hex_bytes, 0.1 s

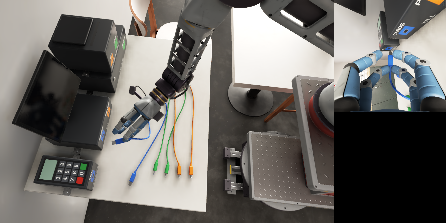R -114 670 222, -67 35 -65, 14 92 35, 20, tips 18 -23 147, 18 13 146, -18 8 146, -18 -8 146. Camera 759, 4 91 41, 100 -4 0

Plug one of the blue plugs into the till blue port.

8258177D98308798BDD7F800800800800800800800800800800800800
